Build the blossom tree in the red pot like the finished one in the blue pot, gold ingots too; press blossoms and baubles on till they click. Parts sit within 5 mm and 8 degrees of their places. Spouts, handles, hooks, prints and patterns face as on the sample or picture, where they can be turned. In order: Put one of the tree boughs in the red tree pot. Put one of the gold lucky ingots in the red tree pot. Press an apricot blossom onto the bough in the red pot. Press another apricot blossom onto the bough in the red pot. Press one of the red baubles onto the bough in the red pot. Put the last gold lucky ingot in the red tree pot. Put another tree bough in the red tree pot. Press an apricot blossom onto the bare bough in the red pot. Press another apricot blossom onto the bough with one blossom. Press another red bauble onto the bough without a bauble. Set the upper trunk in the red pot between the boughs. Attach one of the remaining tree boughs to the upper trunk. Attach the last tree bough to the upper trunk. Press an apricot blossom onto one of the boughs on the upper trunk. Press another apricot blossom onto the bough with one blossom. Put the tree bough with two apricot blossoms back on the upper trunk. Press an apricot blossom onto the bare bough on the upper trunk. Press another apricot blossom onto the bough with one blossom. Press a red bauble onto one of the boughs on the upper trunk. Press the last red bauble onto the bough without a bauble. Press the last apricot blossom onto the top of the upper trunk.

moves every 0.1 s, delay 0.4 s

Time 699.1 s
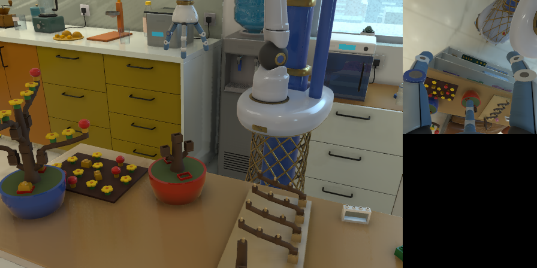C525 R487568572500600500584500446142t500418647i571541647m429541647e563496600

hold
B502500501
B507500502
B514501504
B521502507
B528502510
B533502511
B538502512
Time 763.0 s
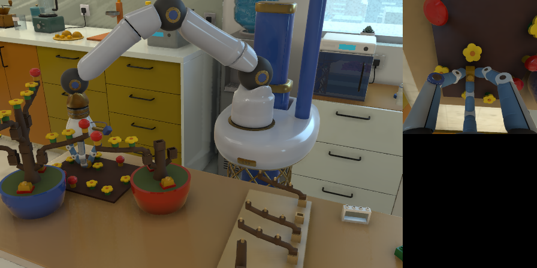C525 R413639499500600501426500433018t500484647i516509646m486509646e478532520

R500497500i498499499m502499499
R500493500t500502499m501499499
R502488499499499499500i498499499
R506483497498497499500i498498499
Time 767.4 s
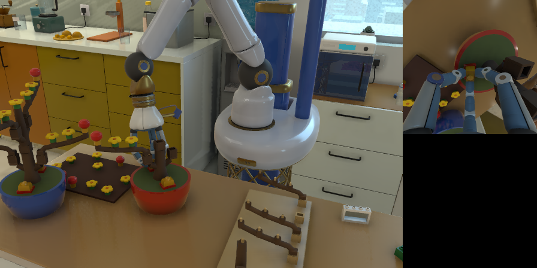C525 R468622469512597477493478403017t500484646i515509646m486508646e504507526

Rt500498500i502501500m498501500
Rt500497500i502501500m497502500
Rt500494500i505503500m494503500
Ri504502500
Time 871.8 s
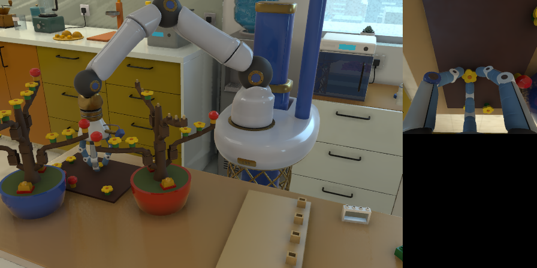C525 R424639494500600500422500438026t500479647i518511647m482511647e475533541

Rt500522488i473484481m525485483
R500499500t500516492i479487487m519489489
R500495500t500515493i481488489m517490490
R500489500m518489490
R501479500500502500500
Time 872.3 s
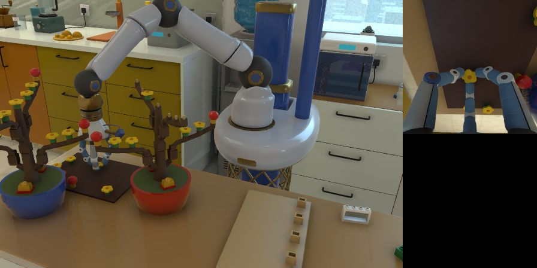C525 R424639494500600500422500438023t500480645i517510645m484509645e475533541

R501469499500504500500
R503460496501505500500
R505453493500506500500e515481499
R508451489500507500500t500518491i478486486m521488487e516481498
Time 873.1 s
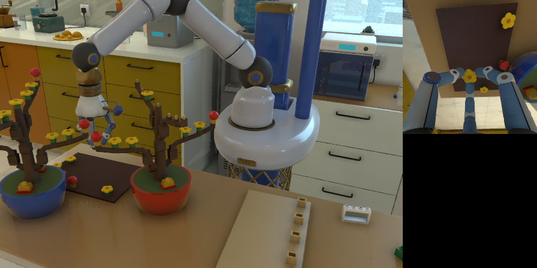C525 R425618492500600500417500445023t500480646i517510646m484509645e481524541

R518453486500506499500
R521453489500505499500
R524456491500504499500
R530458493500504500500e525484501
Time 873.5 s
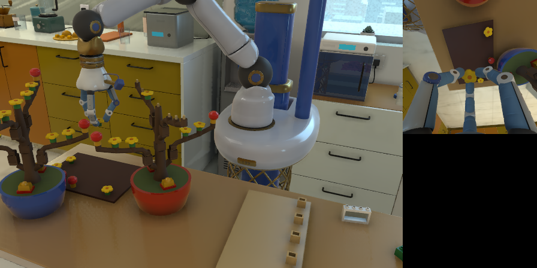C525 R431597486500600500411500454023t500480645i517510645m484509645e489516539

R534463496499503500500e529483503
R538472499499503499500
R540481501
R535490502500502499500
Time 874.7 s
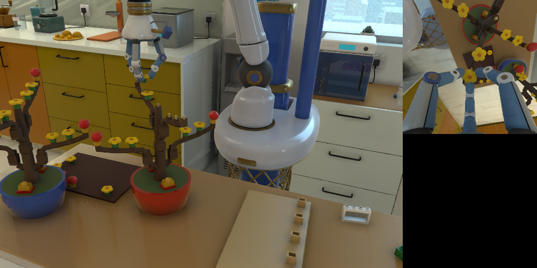C525 R463566482500600499406500465023t500480645i517510645m484509645e523498537

R498505500499501498500t500523487i472482479m526484482
R496510500498501496500t500524486i471481478m527483481
R496510500498501496500m527483480
R498506499
R500505499
R500507500
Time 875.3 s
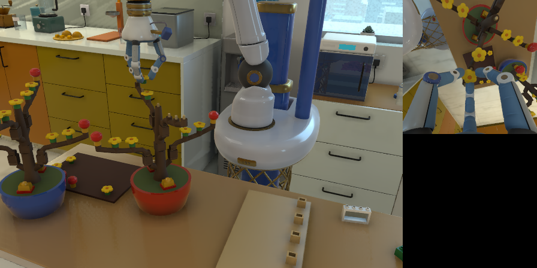C525 R463567481502600498406501465022t500480645i517510645m484509645e522499537

R499510501
R499511501
R500510501
R500511501
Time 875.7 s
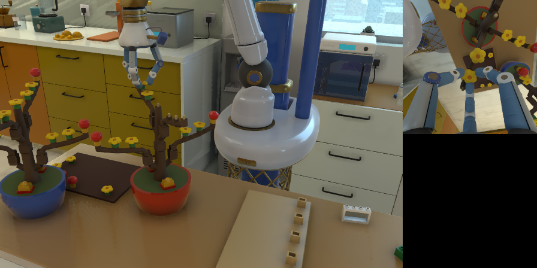C525 R462570481505600496406504466022t500480645i517510645m484509645e519500538

R499511501
R499512501i471483479m529484479
hold
R500510500
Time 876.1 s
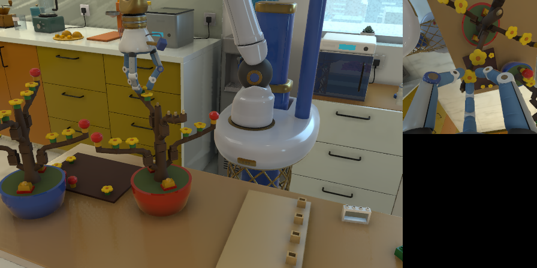C525 R462574482505600496406504466022t500480645i516510645m484509645e518500538

R500503500
R499496500
R499496501
hold
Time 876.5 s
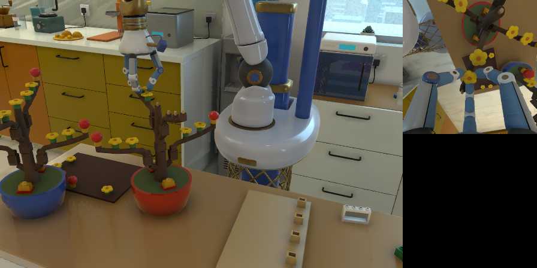C525 R462575482505600496406503466022t500480644i516510644m484509644e518500538

hold
hold
R500499501t500519491i476486486m522487486
Rt500506497i491495496m508495496
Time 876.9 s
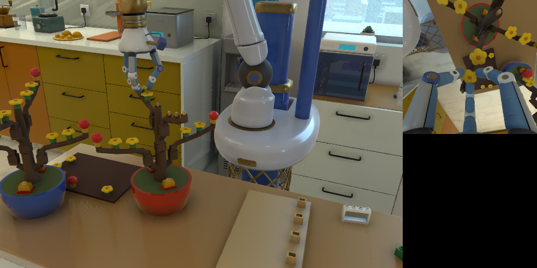C525 R461573482505600496406504466022t500480645i517510644m485509645e519500538

Rt500499500i500500501m499500500
Rt500499500i501501500m499501500
Rt500499500i501501500m499501500
Rt500499499
Ri500500499m499500499
hold
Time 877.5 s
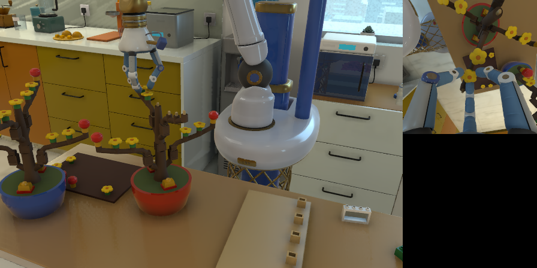C525 R461573482505600496406504466026t500478645i518511645m483510645e519500538

hold
Rt500501500
R500499500
R500495500i499500499
R498490500
R492487501500502500500i498500499
R484487502499505500500i498500500e486505504
R473491502499509500500
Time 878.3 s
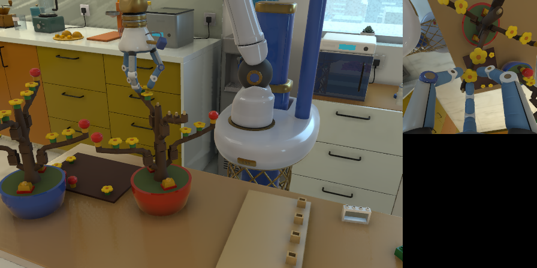C525 R461573482505600496406504466029t500477644i520512645m482511645e519500538

R464497503499512500500i499500500
R460510502498514500500i500499500
R459522502498517500500
R462530502497518501500
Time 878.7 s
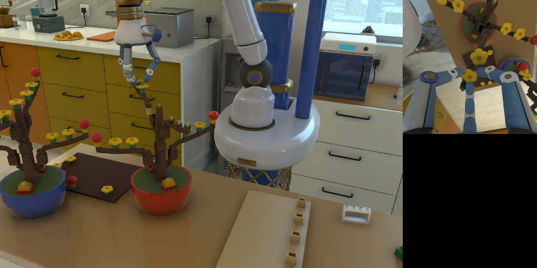C525 R458568482505600496405503470028t500477644i519512644m482511644e516500538

R466534502497518501500
R469535503496518501500
R469535503496518501500
R471535503495518501500e479516504
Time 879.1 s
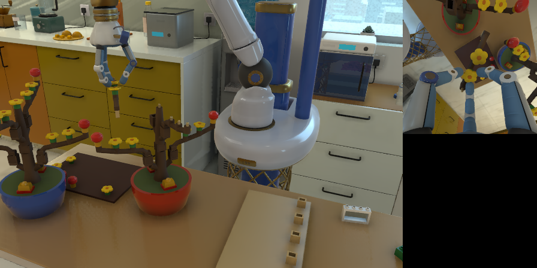C525 R441572483505600493401504490028t500477644i519512645m481511645e503507538

R472535503495518500500
R472536503494518500500
R471537503494518500500i499499500
R472539502493518500500
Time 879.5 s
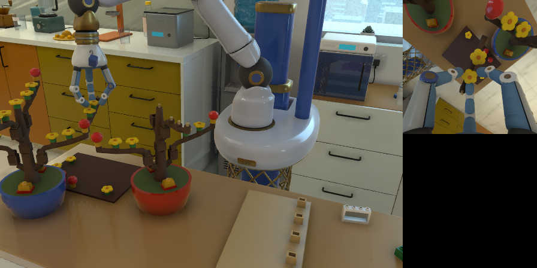C525 R427587484502599487402504517028t500477644i519512645m482511645e493514538

R474541501493517500500
R477541499493516500500
R481540497493514500500
R487535495494512500500e487519504
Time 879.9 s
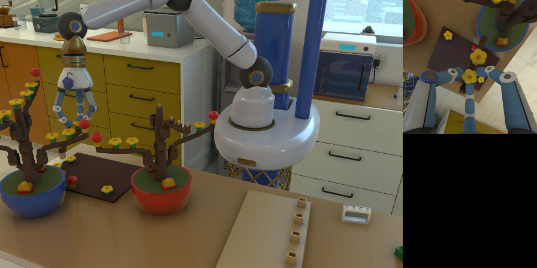C525 R415603485499598480410508542028t500477644i520512645m482511644e483522539

R493529494495509500500t500499501i501501500m498502501
R497519495497505501500t500497501i503502501m497502501
R499511496499502501500m496502501
R499506497t500497502m496502502
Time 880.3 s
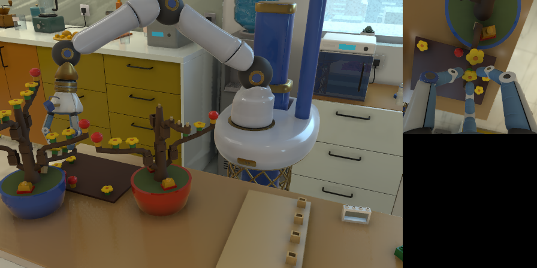C525 R405621484495596471422514561028t500478644i519511645m482511645e475532539

Rt500496502i502501501m495502502
Rm494502503
Rt500496502m493503503
Rt500495503
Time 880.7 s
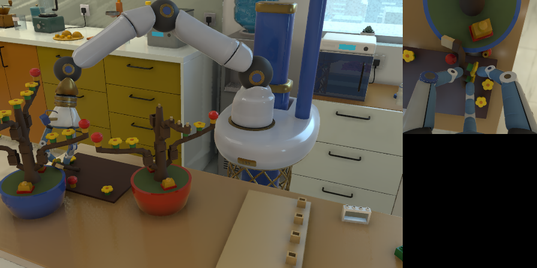C525 R403629482492594467428517567030t500477644i521512645m481512644e472536539

Rm491502504
Rm490502504
R500505498m489503504
Rm488503504
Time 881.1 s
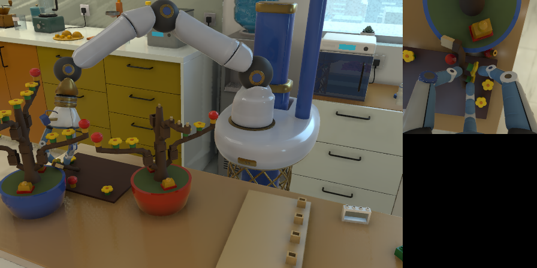C525 R403629482492594467428517567033t500475645i522513646m481512644e472537539

Rt500498501
Rm487503505
R500505498m486503505
R500504498m485503505
R501503499t500498500m484504505
R501502499m483504505
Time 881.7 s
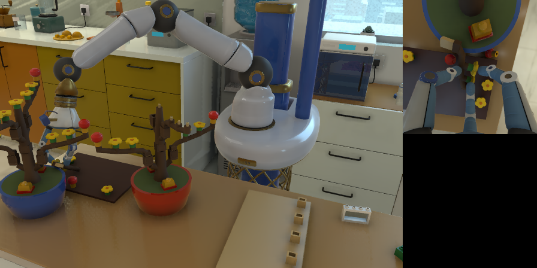C525 R403629482492594467427517567034t500474647i523513646m482513645e472537539

R501502500t500499500m483504505
R501500501m483505504
R501499501
R502498501
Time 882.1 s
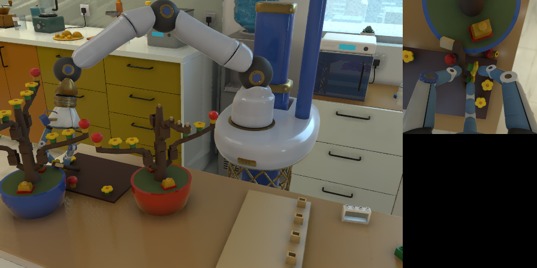C525 R402629482492594467427517567034t500473647i523513646m481512645e473536539

R502496501m506499498
R501496502m512497497
R500496502m512497497
hold
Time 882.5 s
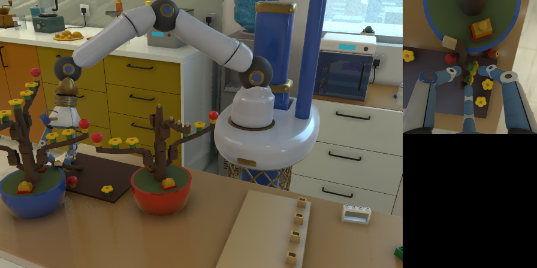C525 R403628482492594467428517567044t500473646i523513646m466515650e473536539

hold
hold
hold
hold
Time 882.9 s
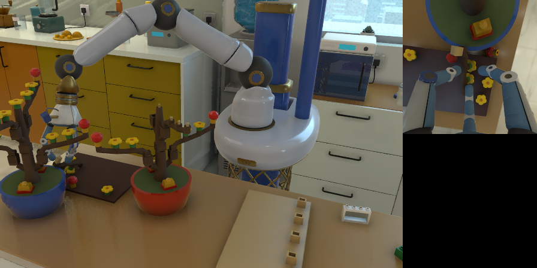C525 R403627483492594467428517567041t500473647i523513646m472515648e474535540

hold
hold
Ri501500500
R501500500500501499500
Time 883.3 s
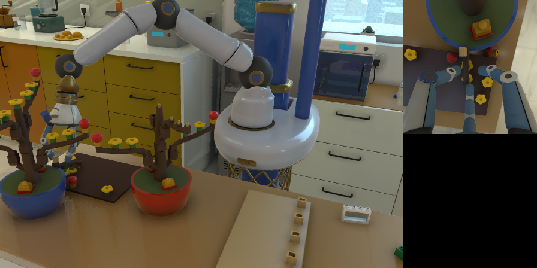C525 R403627483492594467428517567038t500473647i523513646m476513647e474535540

R501500500499501498500
R500500501499503495500
R500500502499505492500
R500501503498506490500
R500501504498507487500
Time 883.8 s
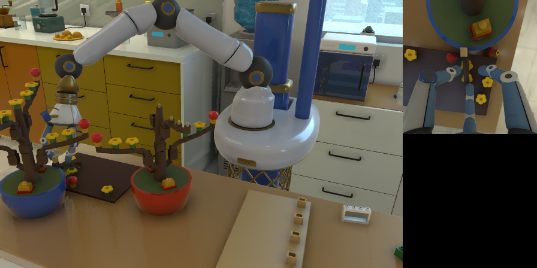C525 R403627483492594467428517567038t500473647i523513646m476513647e474535540

R500501504498508486500
R501501503498509486500
R501501504497509486500
R501502504497509486500
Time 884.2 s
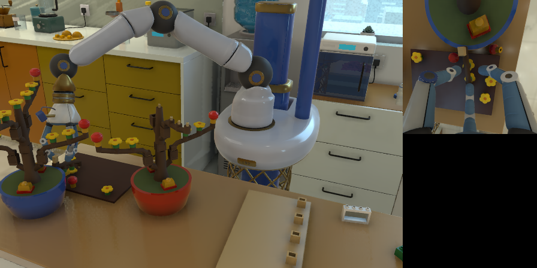C525 R404627484500594466435526571038t500473647i524513646m476513647e471538540

R501504502498509486500
R502507500498508486500
R503509499498507487500
R503508499498506490500
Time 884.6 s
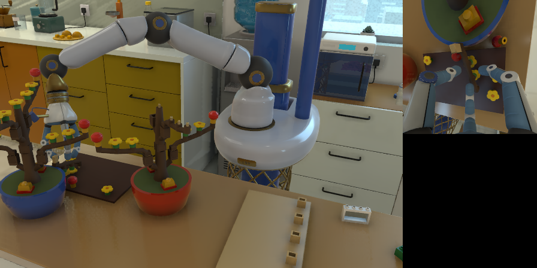C525 R404627485515591462452540578038t500473647i524513646m476513647e467546539

R503506498499504494500
R502505498
R501503498
hold
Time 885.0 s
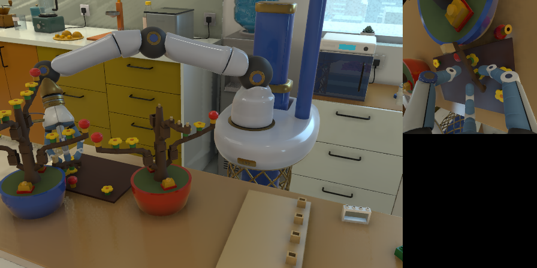C525 R405629486527586457469550581038t500473647i524513646m476513647e464557537

hold
hold
R500501500t500506500i495498500m506497500
Rt500512500i490495500m510494500
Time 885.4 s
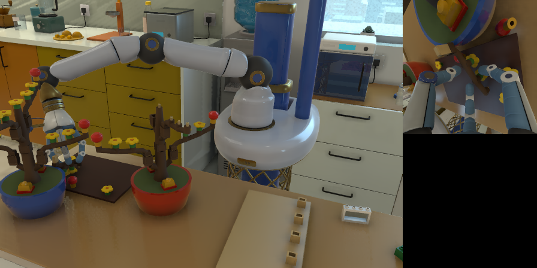C525 R406632485531584455477553582038t500473647i524513646m476513647e463560536

R500501500t500513500i490494500m511494500
Rt500503499i497498499m504498498
Rt500512494i485491492m516491491
Rt500520488i475486483m525485482
Rt500521488i474485482m526485482
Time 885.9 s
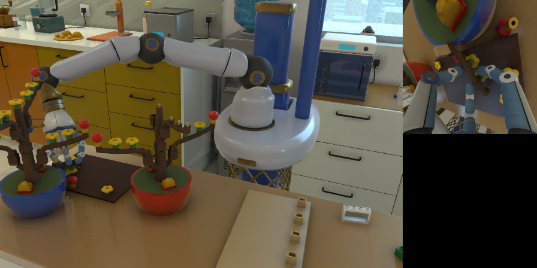C525 R407632485531584455477552582029t500478647i520512647m480511647e463560536

R501499500t500515492i478487486m518490488
R501496501m517492489
R502491503
R505489505499497503500
